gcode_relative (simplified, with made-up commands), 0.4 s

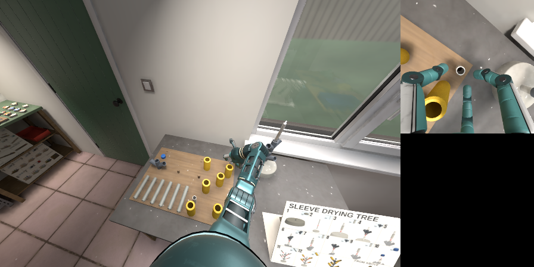R 636 -134 95, 38 0 -93, -2 -100 -1, 48, tips 0 -50 153, 20 11 153, -20 12 153. Base. Head 8 43. Camera 112 11 791, 72 10 -68, 14 -99 0

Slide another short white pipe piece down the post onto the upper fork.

G91 G1 X6.7 Y1.5 Z-32.3 A-0.4 B0.0 C0.0 S48.5
